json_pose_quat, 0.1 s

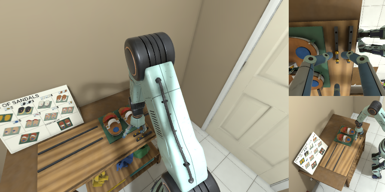R 323 -188 62, 0 0 -100, -63 78 0, 80, tips 0 -21 147, 18 10 147, -88 51 135. Base. Camera 23 143 737, 46 -61 -65, -80 -60 0
{"arm": {"position": [0.323, -0.188, 0.062], "rotation": [0.002, 0.334, -0.943, 0.000], "gripper": 0.080, "thumb": [0.000, -0.021, 0.147], "index": [0.018, 0.010, 0.147], "middle": [-0.088, 0.051, 0.135]}, "base": [0.000, 0.000, 0.000]}

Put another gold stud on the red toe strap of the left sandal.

{"arm": {"position": [0.324, -0.186, 0.046], "middle": [-0.089, 0.052, 0.135]}}
